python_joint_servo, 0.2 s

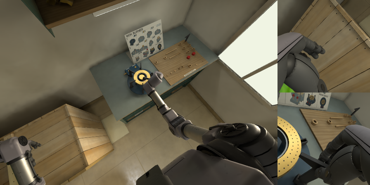R joints 7 2 83 -31 -68 60, 498 -373 155, 2 -3 -100, 59 -81 4, 2, tips 15 37 124, 21 54 125, 5 53 125, -12 43 55, -28 41 51. L joints 12 37 99 23 -105 0, 410 524 293, -54 21 -81, -84 -13 52, 96, tips 15 12 123, 26 -105 124, 5 -106 125, -16 -106 122, -40 -102 103. Torso joints 786. Base. Camera 208 -29 943, 31 -19 -93, -53 -85 0
right.servo_j([0.124, 0.038, 1.449, -0.548, -1.192, 1.053])
right.gripper.move(0.002)
right.move_thumb(0.015, 0.037, 0.124)
right.move_index(0.021, 0.054, 0.125)
right.move_middle(0.005, 0.053, 0.125)
right.move_ring(-0.012, 0.043, 0.055)
right.move_little(-0.028, 0.041, 0.051)
left.servo_j([0.209, 0.653, 1.721, 0.408, -1.834, 0.005])
left.gripper.move(0.096)
left.move_thumb(0.015, 0.012, 0.123)
left.move_index(0.026, -0.105, 0.124)
left.move_middle(0.005, -0.106, 0.125)
left.move_ring(-0.016, -0.106, 0.122)
left.move_little(-0.040, -0.102, 0.103)
torso.move(0.786)
base.move(0.000, 0.000, 0.000)

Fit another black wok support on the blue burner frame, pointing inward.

right.servo_j([0.126, 0.038, 1.436, -0.550, -1.181, 1.060])
right.gripper.move(0.000)
right.move_thumb(0.019, 0.065, 0.111)
right.move_index(0.020, 0.037, 0.117)
right.move_middle(0.005, 0.040, 0.117)
right.move_ring(-0.012, 0.042, 0.056)
